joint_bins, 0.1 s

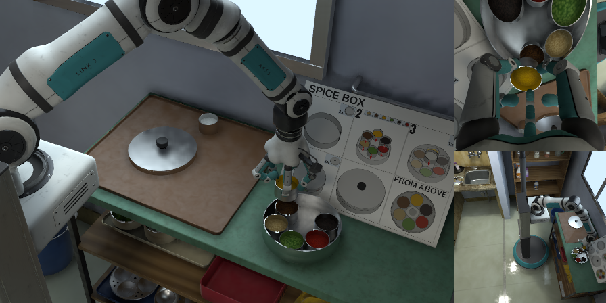R joints 39 55 87 0 38 -135, 521 -369 110, 0 0 -100, -11 99 0, 50, tips 0 -41 147, 29 -9 147, 16 22 108, -18 25 148, -26 -8 108. Torso joints 861. Base. Camera -487 -674 1101, 69 31 -65, 41 -91 0

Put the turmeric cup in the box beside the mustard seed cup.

132 134 116 129 135 116 57 128 128 128 128 128 128 128 128 128 128 128 128 128 128 128 128 128 128 128
